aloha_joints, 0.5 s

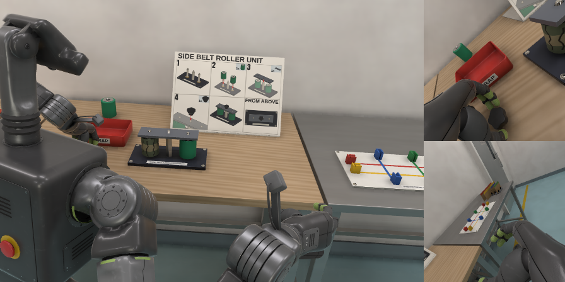R joints -41 28 110 134 -81 73 -112, 203 -507 205, 81 40 -42, 43 -90 -2, 65, tips 15 7 124, 23 87 126, 6 86 125, -10 40 66, -21 39 60. L joints 130 46 -121 144 62 -84 117, 384 183 27, 0 0 -100, -95 -32 0, 42, tips 15 -18 124, 24 -75 125, 7 -76 126, -10 -42 57, -22 -41 51. Torso joints 190. Base. Camera -345 -558 643, 80 34 -49, 42 -91 5
[2.267, 0.809, -2.107, 2.510, 1.088, -1.466, 2.051, 0.44, 0.015, -0.018, 0.124, 0.024, -0.075, 0.125, 0.007, -0.076, 0.126, -0.010, -0.042, 0.057, -0.022, -0.041, 0.051, -0.722, 0.491, 1.923, 2.342, -1.408, 1.273, -1.962, 0.68, 0.015, 0.007, 0.124, 0.023, 0.087, 0.126, 0.006, 0.086, 0.125, -0.010, 0.040, 0.066, -0.021, 0.039, 0.060, 0.190, 0.000, 0.000, 0.000]

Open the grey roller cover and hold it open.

[2.266, 0.810, -2.108, 2.506, 1.087, -1.465, 2.047, 0.53, 0.015, -0.013, 0.124, 0.024, -0.079, 0.125, 0.007, -0.079, 0.126, -0.010, -0.040, 0.066, -0.021, -0.038, 0.058, -0.723, 0.494, 1.921, 2.343, -1.411, 1.271, -1.958, 0.68, 0.015, 0.007, 0.124, 0.023, 0.086, 0.125, 0.006, 0.087, 0.125, -0.011, 0.040, 0.066, -0.021, 0.039, 0.060, 0.190, 0.000, 0.000, 0.000]
